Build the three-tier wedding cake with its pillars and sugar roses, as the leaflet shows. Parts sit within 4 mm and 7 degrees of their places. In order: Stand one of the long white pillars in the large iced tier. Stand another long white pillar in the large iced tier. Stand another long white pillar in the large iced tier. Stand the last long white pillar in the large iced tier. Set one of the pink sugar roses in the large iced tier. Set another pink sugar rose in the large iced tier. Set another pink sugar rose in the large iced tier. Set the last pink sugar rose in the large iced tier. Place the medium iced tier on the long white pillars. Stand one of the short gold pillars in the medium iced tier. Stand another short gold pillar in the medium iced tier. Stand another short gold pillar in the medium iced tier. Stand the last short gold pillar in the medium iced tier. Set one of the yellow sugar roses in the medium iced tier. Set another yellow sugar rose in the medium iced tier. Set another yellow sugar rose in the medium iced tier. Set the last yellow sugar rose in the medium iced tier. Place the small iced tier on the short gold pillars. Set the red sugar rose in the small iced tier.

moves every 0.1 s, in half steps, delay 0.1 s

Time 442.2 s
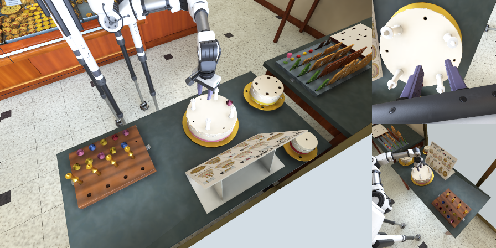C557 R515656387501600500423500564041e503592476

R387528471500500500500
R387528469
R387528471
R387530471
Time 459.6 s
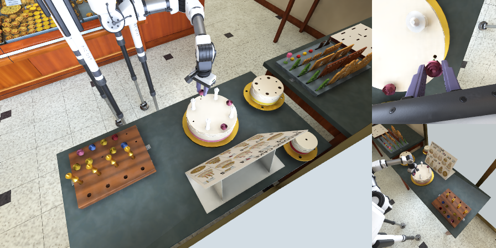C557 R517671406500600500423500563029e499602494

R495524503500500494497
R496528501499500496497
R498528500500500498497
R500528500500500500497
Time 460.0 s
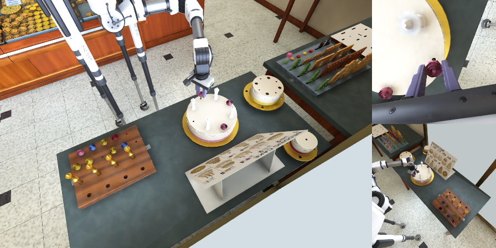C557 R516676407503600500423502563029e499604495

R501526498500500500497
R500522500500500500497
R500514500500500500511
R500506500
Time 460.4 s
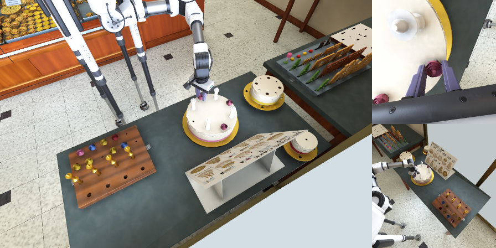C557 R516681406503600500423502563029e499606494

hold
hold
R500502500
hold
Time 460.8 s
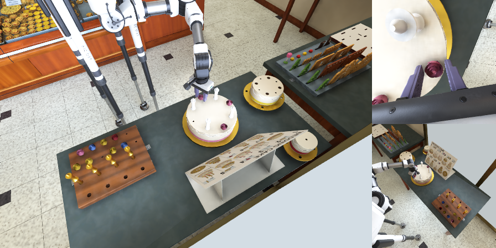C557 R516681406503600500423502563040e499606494

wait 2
R500472500
R498442499e499480504
R488412493e499462504
R472400486
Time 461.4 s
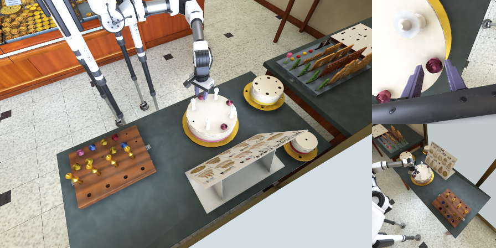C557 R516676406503600500423502563040e499604494

R450406473
R427424463
R408452453500500502500
R399476449
